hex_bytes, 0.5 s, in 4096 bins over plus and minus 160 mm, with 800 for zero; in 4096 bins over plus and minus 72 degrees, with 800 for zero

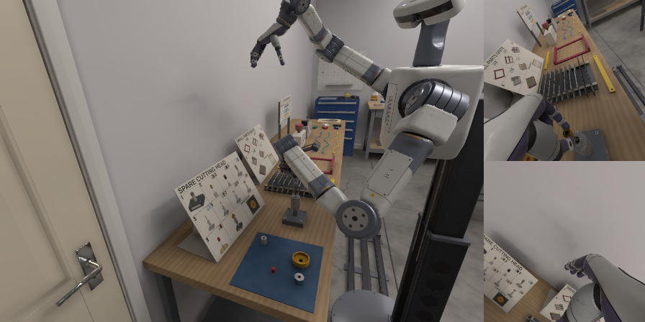R 101 -18 976, 0 100 0, -93 0 37, 96, tips 15 -12 123, 21 106 124, 4 106 125, -13 107 122, -28 104 102. L 200 446 857, 18 98 -2, -12 0 -99, 4, tips 15 -33 124, 16 -59 125, 7 -45 63, -10 -42 56, -22 -42 51. Camera 630, -2 37 93, 100 5 0

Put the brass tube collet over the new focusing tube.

8008008008008008000008008008008008008008008008008008008008008008007E5800894800800800FFF800800800800800800800800800800800800800800800
